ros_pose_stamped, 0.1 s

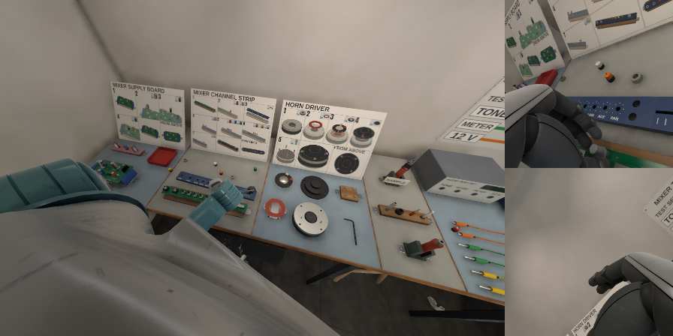R 438 -300 448, 0 100 10, 100 0 2, 96, tips 15 -12 123, 21 106 124, 4 106 125. L 305 343 53, 2 6 -100, -33 -94 -6, 21, tips 15 -29 124, 24 -65 126, 6 -65 125. Base. Head 35 50. Camera 96 44 641, 53 37 -77, 57 -82 0
right_pose: {position: {x: 0.4383, y: -0.2999, z: 0.4485}, orientation: {x: -0.469, y: -0.481, z: -0.530, w: 0.518}}
right_gripper: {position: 0.0960}
right_thumb: {thumb_x: 0.0150, thumb_y: -0.0120, thumb_z: 0.1231}
right_index: {index_x: 0.0212, index_y: 0.1056, index_z: 0.1242}
right_middle: {middle_x: 0.0040, middle_y: 0.1063, middle_z: 0.1253}
left_pose: {position: {x: 0.3051, y: 0.3426, z: 0.0528}, orientation: {x: -0.985, y: 0.169, z: -0.006, w: 0.031}}
left_gripper: {position: 0.0207}
left_thumb: {thumb_x: 0.0147, thumb_y: -0.0293, thumb_z: 0.1243}
left_index: {index_x: 0.0236, index_y: -0.0650, index_z: 0.1258}
left_middle: {middle_x: 0.0061, middle_y: -0.0650, middle_z: 0.1249}
base: {forward: 0.0000, left: 0.0000, turn_left: 0.000}
head: {pan: 0.611, tilt: 0.872}

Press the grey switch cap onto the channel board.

left_pose: {position: {x: 0.3051, y: 0.3424, z: 0.0598}, orientation: {x: -0.985, y: 0.169, z: -0.006, w: 0.025}}
left_gripper: {position: 0.0203}
left_thumb: {thumb_x: 0.0148, thumb_y: -0.0289, thumb_z: 0.1238}
left_index: {index_x: 0.0236, index_y: -0.0649, index_z: 0.1258}
left_middle: {middle_x: 0.0061, middle_y: -0.0641, middle_z: 0.1249}
head: {pan: 0.612, tilt: 0.872}
